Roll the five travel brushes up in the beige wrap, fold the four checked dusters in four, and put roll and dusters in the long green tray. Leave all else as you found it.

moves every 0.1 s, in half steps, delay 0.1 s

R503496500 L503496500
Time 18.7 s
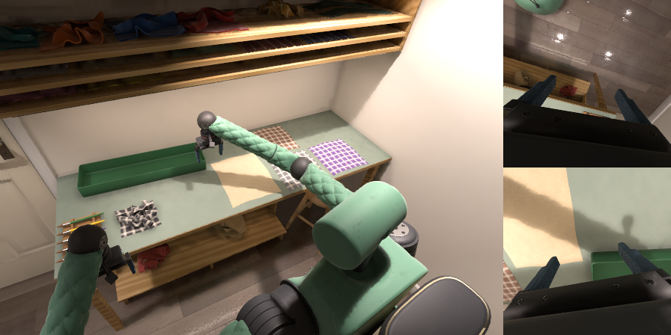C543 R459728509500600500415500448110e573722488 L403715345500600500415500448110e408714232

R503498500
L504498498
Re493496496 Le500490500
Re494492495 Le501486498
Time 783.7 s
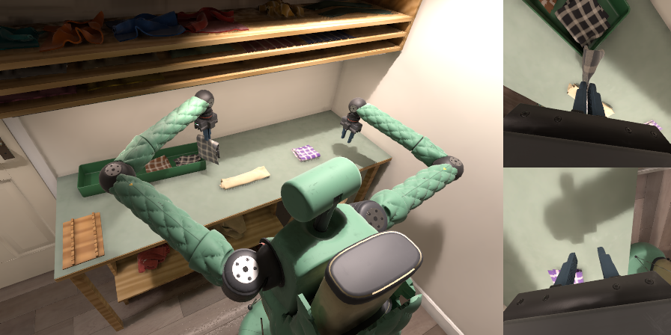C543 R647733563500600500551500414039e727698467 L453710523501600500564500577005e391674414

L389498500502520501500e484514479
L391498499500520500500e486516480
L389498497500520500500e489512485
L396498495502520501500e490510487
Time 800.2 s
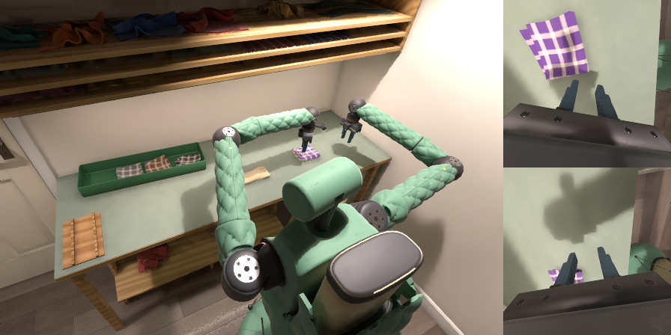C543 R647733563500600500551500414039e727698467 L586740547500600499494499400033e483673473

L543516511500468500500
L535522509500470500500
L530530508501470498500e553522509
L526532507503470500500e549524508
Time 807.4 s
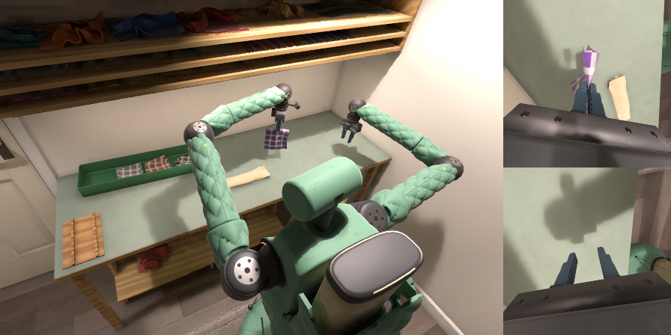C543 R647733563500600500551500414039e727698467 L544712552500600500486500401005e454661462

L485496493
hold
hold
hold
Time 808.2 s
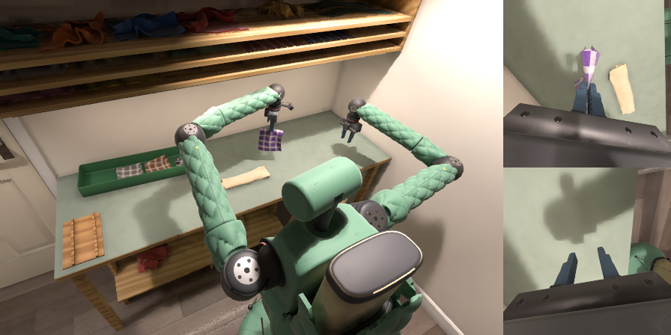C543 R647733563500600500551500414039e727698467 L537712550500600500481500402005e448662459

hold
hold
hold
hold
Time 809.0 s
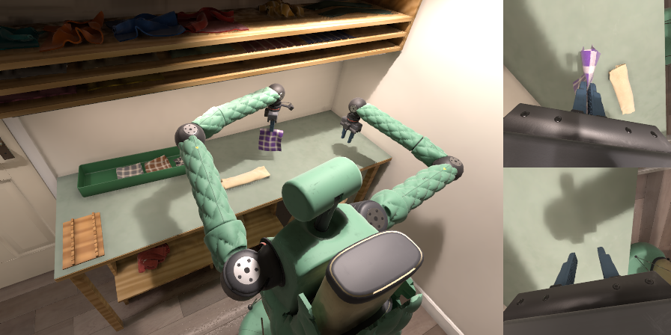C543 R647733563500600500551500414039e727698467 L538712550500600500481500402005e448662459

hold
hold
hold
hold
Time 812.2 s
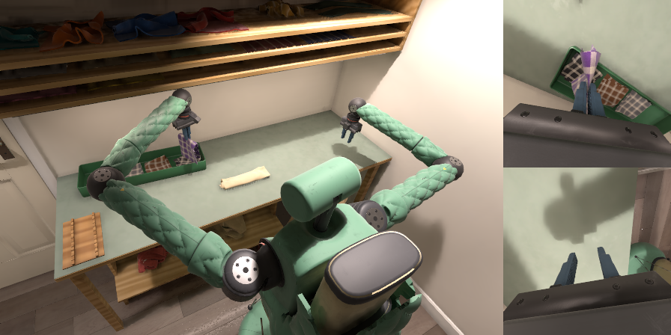C543 R647733563500600500551500414039e727698467 L428710523501600500425500434005e386672404

L393498477500512500500
L393498477500512500500e487510475
L395498478500512500500e490506478
L396496477502512501500e490510484
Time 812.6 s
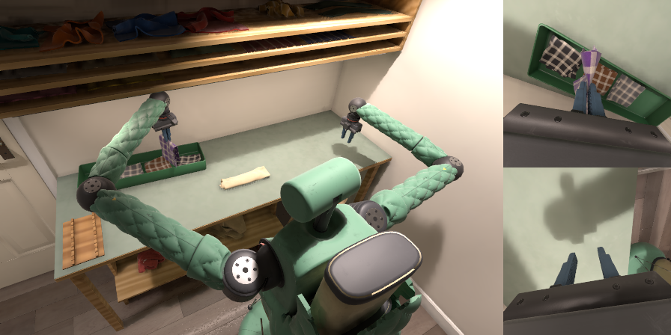C543 R647733563500600500551500414039e727698467 L404710519500600499419500441005e381675395

L400500478502512501500e492512488
L402500476500510500500e495506490
L406498477499510502500
L410496479500512503500
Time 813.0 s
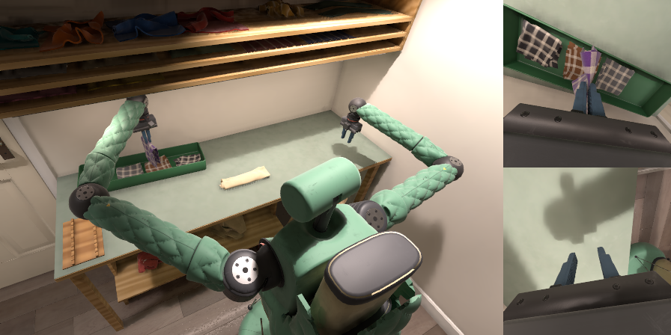C543 R647733563500600500551500414039e727698467 L382710514500600500414500448005e379676389

L415498477502512501500
L419500475500512500500
L427500477500512500500e501502508
L432498478500512500500e502500507
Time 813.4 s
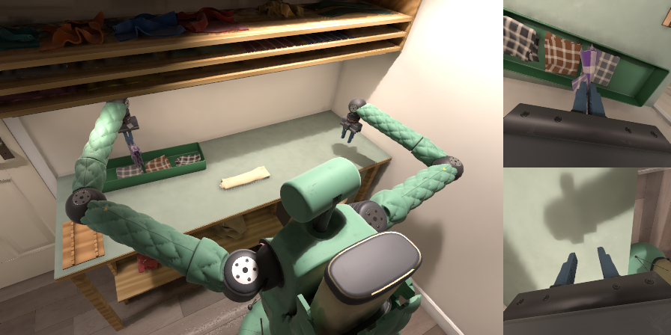C543 R647733563500600500551500414039e727698467 L363710510500600500410500456005e377678386

L437498478502510501500e500504506
L446504477502506501500e500508503
L449510477501504498500
L451516477
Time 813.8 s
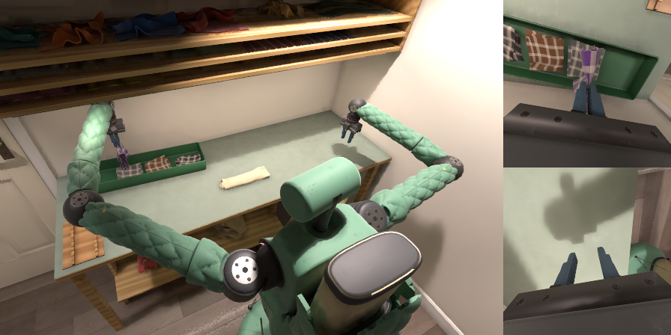C543 R647733563500600500551500414039e727698467 L349711506500600500407500463005e376678384

L454522479501500498500
L460524482
L467522483501500498500
L472518487
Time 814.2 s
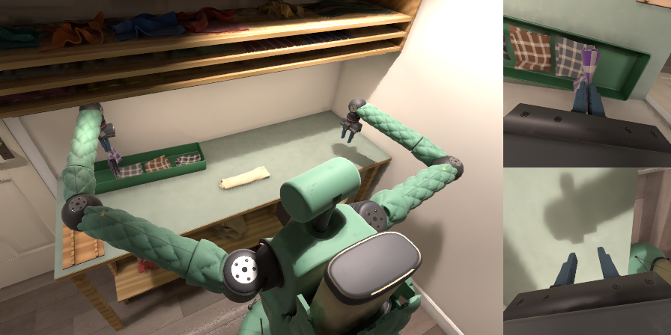C543 R647732563500600500551500414039e727698467 L339716502502600501407502464005e375681382

L484510491501500498500
hold
hold
hold
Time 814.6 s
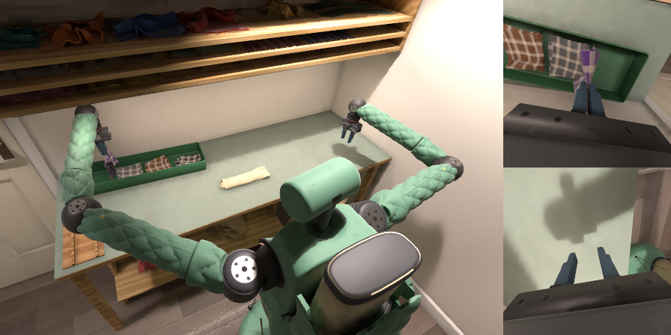C543 R647733563500600500551500414039e727698467 L335719501503600501407503464005e375683381

hold
hold
hold
hold
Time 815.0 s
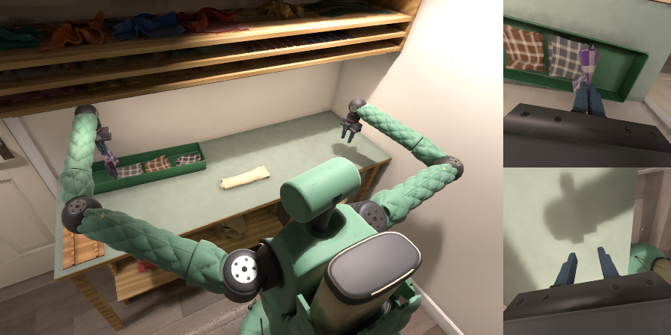C543 R647733563500600500551500414039e727698467 L335719501503600501407503464005e375683381

hold
hold
hold
hold
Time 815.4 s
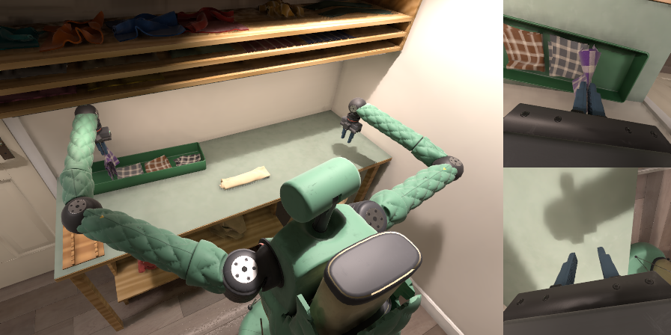C543 R647733563500600500551500414039e727698467 L335719501503600501407503464005e375683381

hold
hold
hold
hold
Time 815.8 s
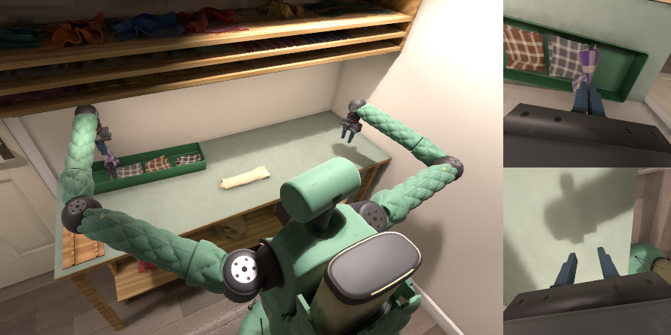C543 R647733563500600500551500414039e727698467 L335719501503600501407503464005e375683381

hold
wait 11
L501516498
L503532500e503510515
L503540500500500497500
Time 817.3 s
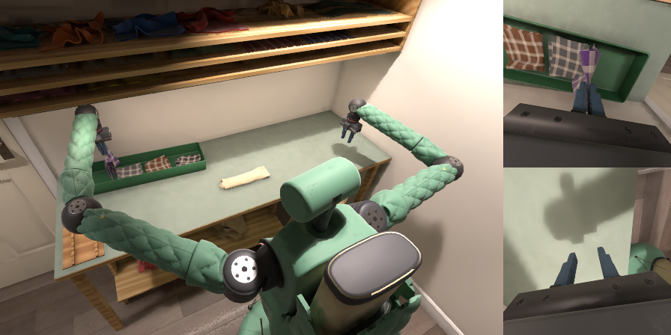C543 R647733563500600500551500414039e727698467 L335719501503600501407503464005e375683381

L503536500
L500534497503500497500
L497528495504500495500
L492522493504500493500
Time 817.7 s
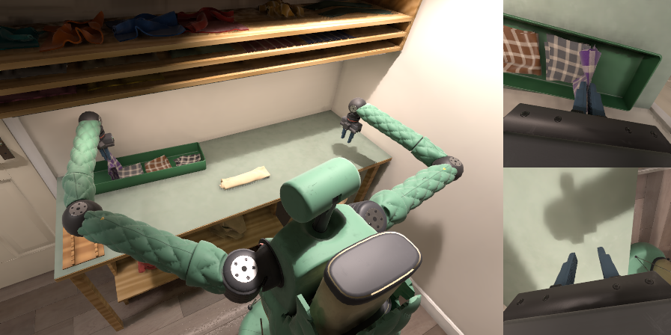C543 R647733563500600500551500414039e727698467 L336728501504600501407504464005e374686380

L485516493505500491500
L475510489505500491500
L469510484503500490500
L465512483503500490500
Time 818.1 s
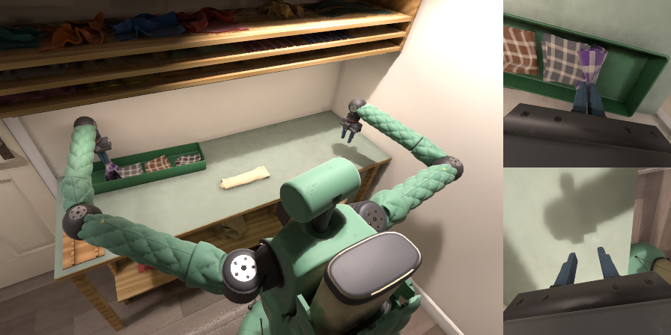C543 R647733563500600500551500414039e727698467 L332733500510599504407511464005e373690380

L465512483504500493500
L465514483504500493500
L466518484504500493500e507510522
L468520485502500494500
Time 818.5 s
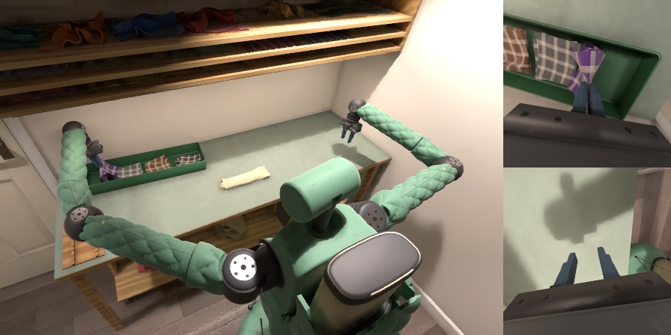C543 R647733563500600500551500414039e727698467 L325736497517598507409519464005e373692380

L469520484502500494500
L473524485501500498500
L475526486499500504500
L475530486496500507500
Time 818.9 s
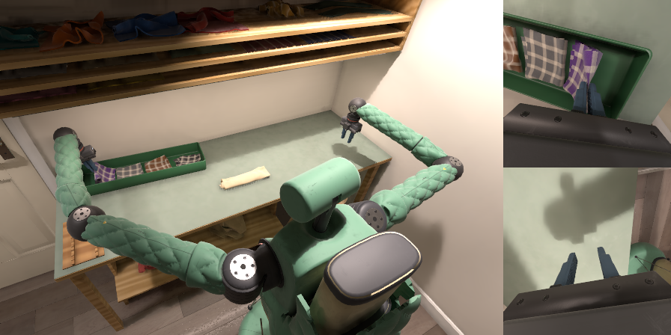C543 R647733563500600500551500414039e727698467 L319741494521597508409523464005e374694382

L475530486497500510500
L478530489497500510500
L482528490497500510500
L484526491497500510500
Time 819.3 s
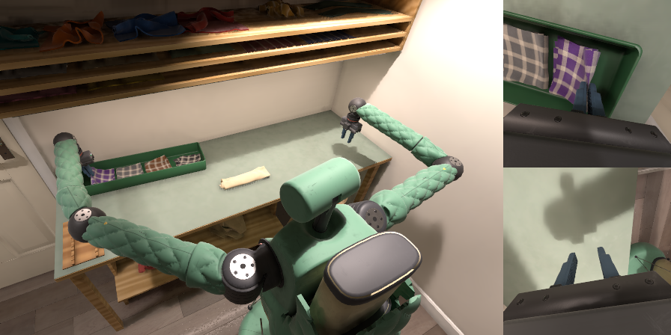C543 R647733563500600500551500414039e727698467 L313748492515599506408517464005e374697382

L485524490498500509500
L487524491496500507500
L488522492496500507500
L490520494498500509500e504504520
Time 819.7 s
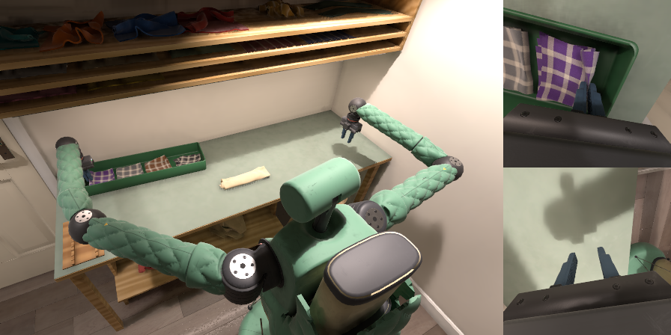C543 R647732563500600500551500414039e727698467 L309755490508600503407509464005e374699382

L492514493498500509500
L495504496
hold
hold
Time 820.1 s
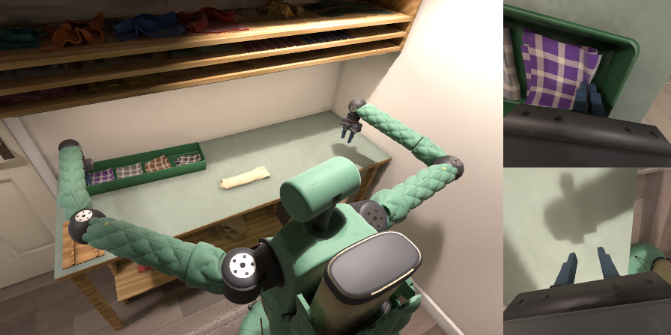C543 R647733563500600500551500414039e727698467 L307758490503600501407503463005e374698382

L500500497
hold
hold
L501498498500500500514
L503498500500500500506
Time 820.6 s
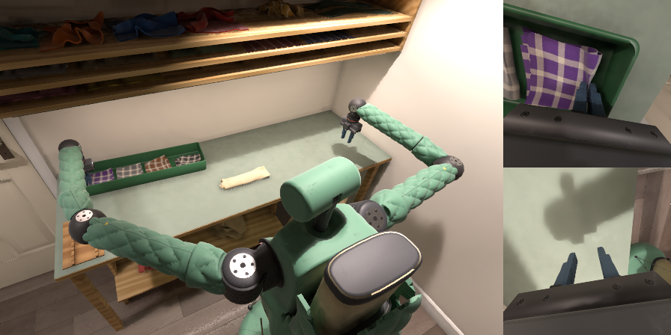C543 R647733563500600500551500414039e727698467 L307758490503600501407503464005e374698382

L504498498499500502500
L504496498499500502496
L504494498
L503492500502500501506
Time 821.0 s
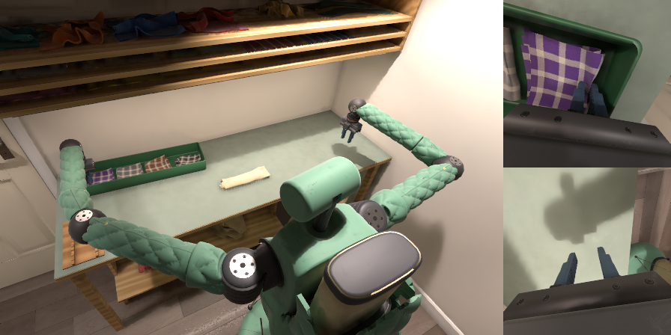C543 R647733563500600500551500414039e727698467 L308758490502600500407502463013e374698382

L501490498500500503500
L500484497
L498476496499500502500
L498468496499500502505
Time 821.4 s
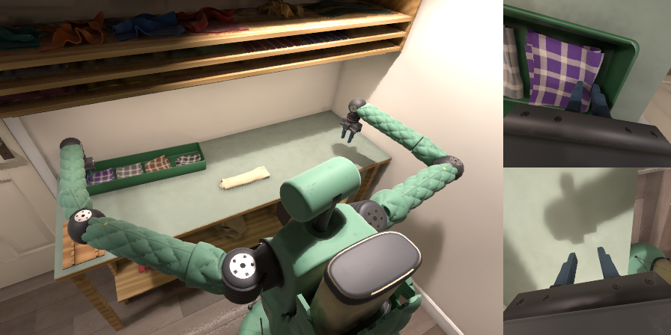C543 R647733563500600500551500414039e727698467 L308756490501600500407501464017e373697381

L501460498
L504454501500500500504
L510448501
L514442502500500500504e508474515
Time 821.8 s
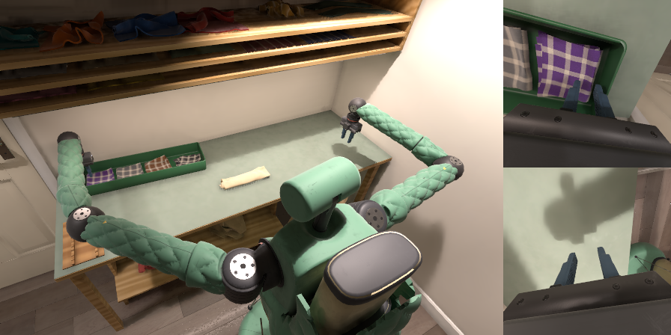C543 R647733563500600500551500414039e727698467 L308747490500600500407500464026e374694381

L516444503
L515452505
L509474502
L503490500
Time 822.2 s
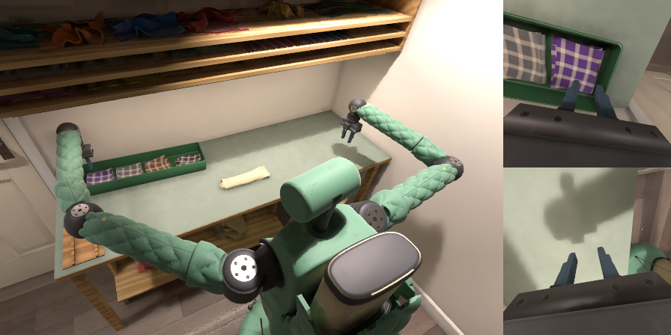C543 R647732563500600500551500414039e727698467 L312736492500600500407500464030e374689381

L500498497
hold
R495496496501500498505 L504498498500502500504
R474496488 L526496507500514500500
R450494478500502500508 L552494516500526500508
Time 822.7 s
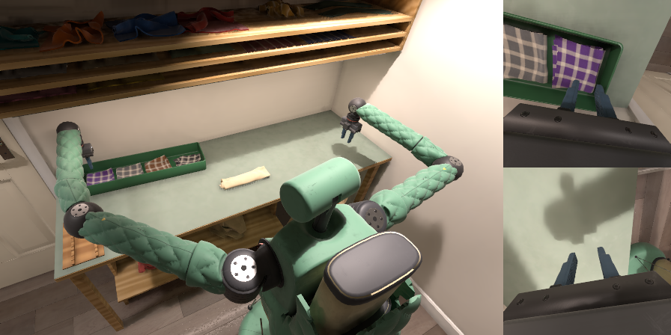C543 R646733563500600500551500414040e727698467 L312736492500600500407500464030e374689381

R436492474500504500500 L570494523500532500500
R424494472500502500504 L580492529500534500504e505496510
R418496469500502500500 L585492530500534500500
R414494466500504500504e465462544 L590490533501534498505
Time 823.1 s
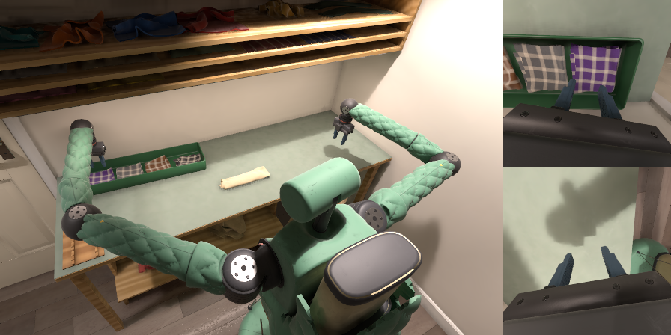C543 R633732558501600500550500413052e724695472 L326736497499600499401499486042e373688379

R414492466e462456544 L592492531501532498500
R414492466500502503504 L592492531500532500504
R415494464500502503500 L586494532498532499500
R418496467500502500504 L582496531500532497505
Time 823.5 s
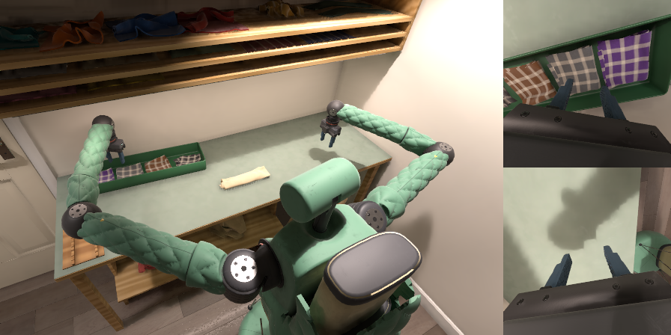C543 R616731552501600500548500412060e718687480 L344734503499600500400499509051e374687380

R418496469500502500500 L579498528501534498500e510500532
R415498464499502502504 L577500527501534498505e510500538
R413498463 L577500529500534500500e513502540
R414500466500502500504 L577502529500532500504e515504541
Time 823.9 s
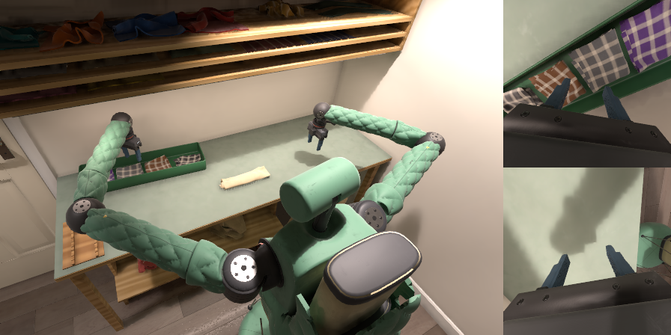C543 R595731544500600500546500411068e709680489 L364734511500600500407500537061e375687384

R412502464 L577502529500532500500e516502543
R413502463502502501504e431466549 L576502528501534498505
R416500462e428464547 L573502528501534498500
R419500465499500502504e427466545 L569504525500532500505
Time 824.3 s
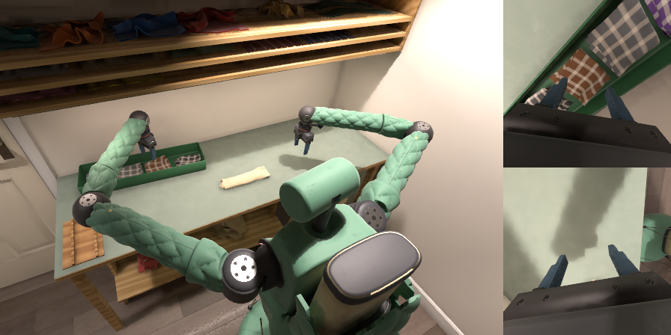C543 R576732537501600500545500411076e696673498 L382735518499600500419499559070e378686391

R425502467499500502500e430474542 L564504523500532500500
R434502472500502500504e433480538 L556502521500532500505
R441500473e436486535 L553502519500534500500
R450500478e447488528 L545502515500532500500
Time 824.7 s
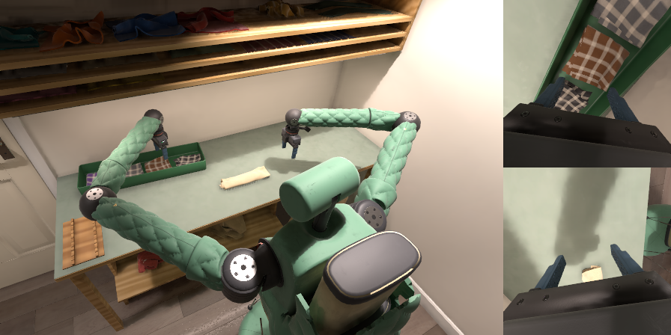C543 R559733530501600500544500410084e683666506 L396736524499600500436499577080e380687397

R472498487e466492518 L525498508500520500500
hold
hold
hold
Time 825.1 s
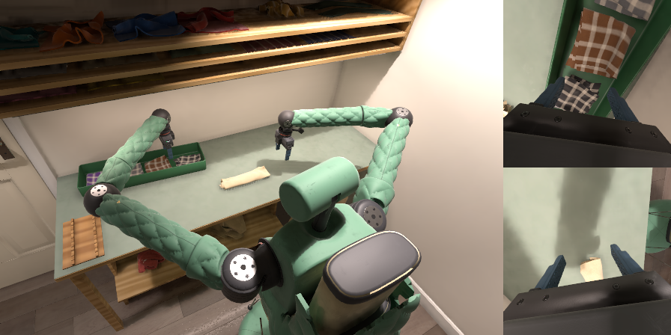C543 R552734528501600500544500410084e676664510 L402737526499600500449500586080e382686400

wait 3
R501498498
hold
R501496498
hold
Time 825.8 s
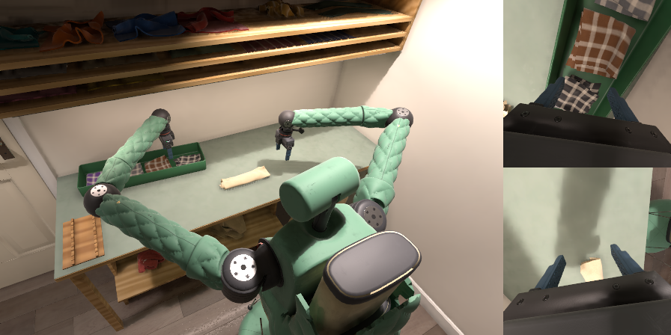C543 R553734528501600500544500410084e677664509 L402737526499600500449500586080e382687400

hold
L512508513501508498487
L526518528501518498475
R500498500 L536528538500522500500
L536528541500520500472
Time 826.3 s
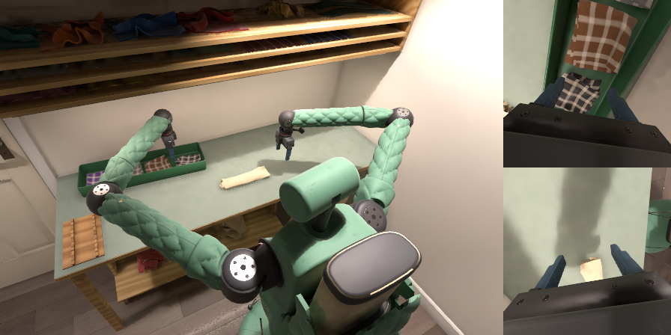C543 R553734528501600500544500410084e677664509 L405739529500600500455500589072e383688404

L533528536500520500500
L528526529500518500497
L517526523500514500500
L514526517502514501496
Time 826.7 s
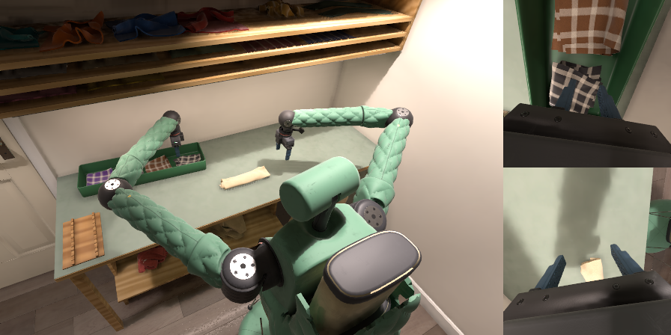C543 R553734528501600500544500410084e677664509 L411746537500600500467500594041e388692412

L508526512502512501500
L508526512500512500497
L507522511501512498500e515516523
L505516507501510498500
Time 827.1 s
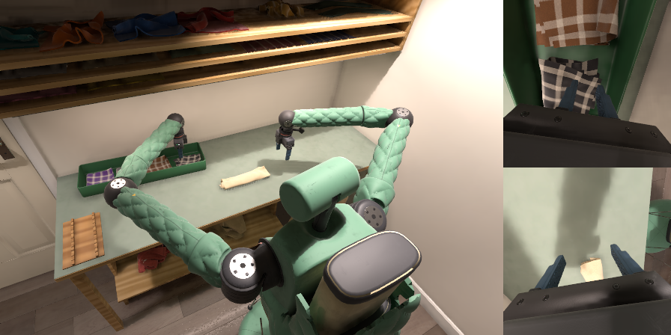C543 R553734528501600500544500410084e677664509 L414753541500600500478500598034e390695416

L502506501500506500500
L501502498
hold
hold
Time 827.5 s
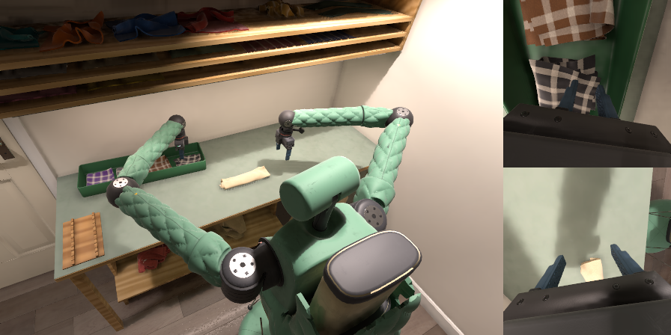C543 R553734528501600500544500410084e677664509 L415755543500600500483500599034e391696418

L498504499
L500510500
L501516498
L501516498
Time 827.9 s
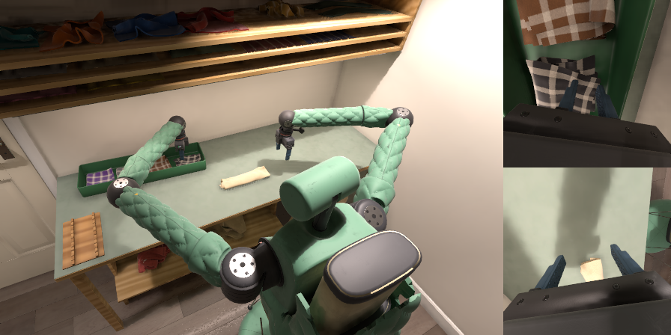C543 R553734528501600500544500410084e677664509 L415757543500600500483500599034e391696418

L498516499
L498512499
hold
hold
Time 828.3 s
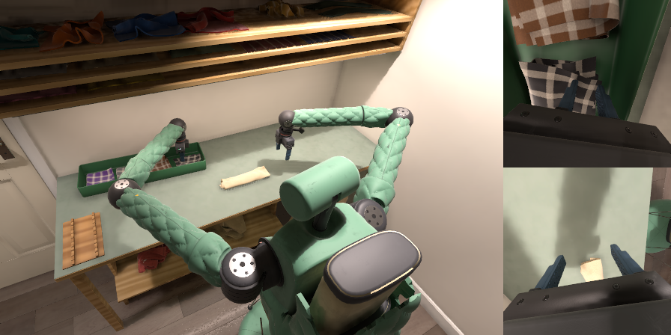C543 R553734528501600500544500410084e677664509 L415761543500600500483500599034e391698418

R500498497500502500500
hold
hold
L498500499502500501494
hold
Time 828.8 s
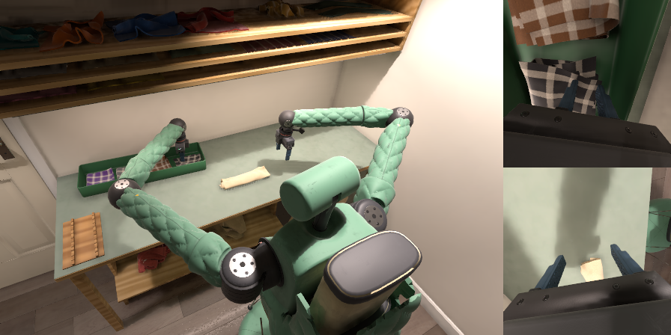C543 R553734528500600500543500410084e677664509 L415761543500600500483500599034e391698418

L500500497
hold
hold
L500500497500500500496
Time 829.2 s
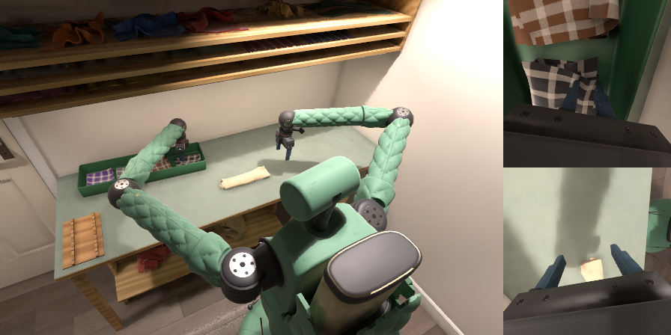C543 R553734528500600500543500410084e677664509 L415761543499600500483500599028e391698418

hold
L500500497501500498496
hold
L498500499500500500500
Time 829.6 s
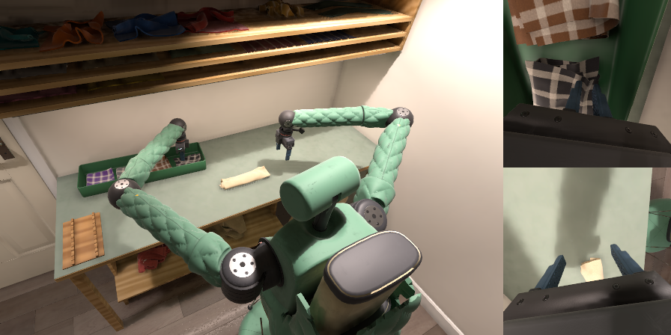C543 R553734528500600500543500410084e677664509 L415761543500600500483500599020e391699418

L498502499500500500496
hold
L500500497500500500496
hold
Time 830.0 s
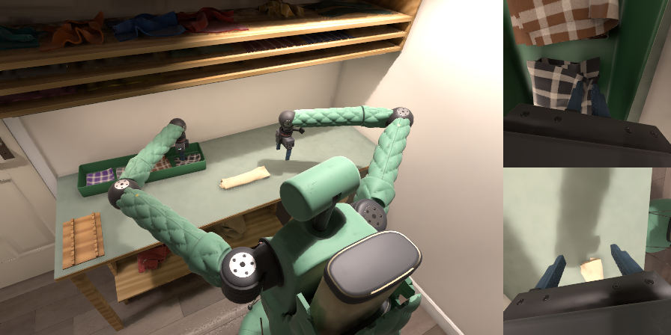C543 R553734528500600500543500410084e677664509 L415761543500600500483500599017e391699418

hold
L500500497500500500497
L500500497500500500497
L500500497500500500497
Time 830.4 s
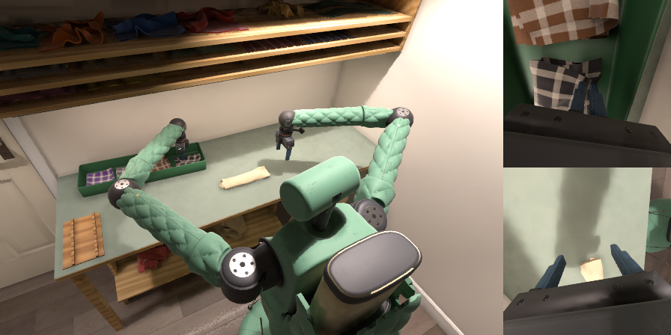C543 R553734528500600500543500410084e677664509 L415761543500600500483500599010e391699418

hold
L498500499502500501505
hold
hold
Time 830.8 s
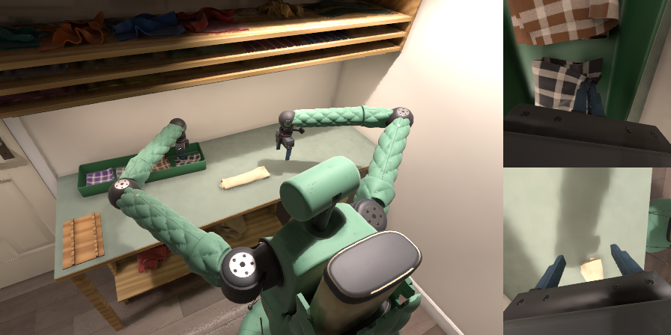C543 R553734528500600500543500410084e677664509 L415761543500600500483500599006e391699418

hold
L500500497500500500497
hold
hold
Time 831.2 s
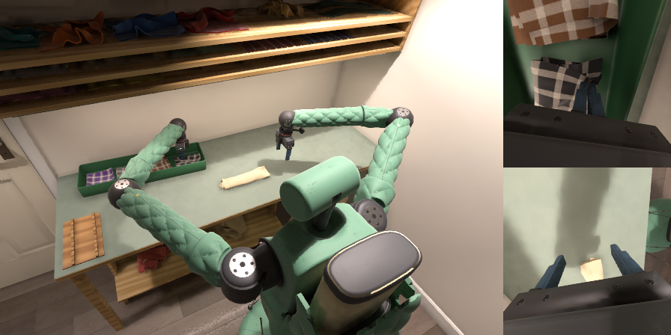C543 R553734528500600500543500410084e677664509 L415761543499600500483500599003e391699418

L500500497501500498505
L500500497501500498495
L500500497500500500500
hold
